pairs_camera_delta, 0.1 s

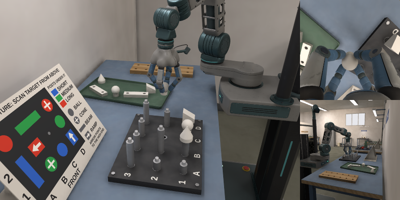R 57 -55 1027, 0 88 47, -34 44 -83, 34, tips 0 -27 157, 26 0 156, 0 26 157, -26 0 157. Base. Camera 571, 0 -88 -47

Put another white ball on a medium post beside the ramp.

position x=+4 y=+12 z=-57 rotation rx=+0.0 ry=-7.9 rz=-4.3 grip=-15 thumb thumb_x=+0 thumb_y=+9 thumb_z=-3 index index_x=-13 index_y=+0 index_z=-6 middle middle_x=+0 middle_y=-16 middle_z=-7 ring ring_x=+14 ring_y=+0 ring_z=-6 | base forward=+0 left=+0 turn_left=+0.0
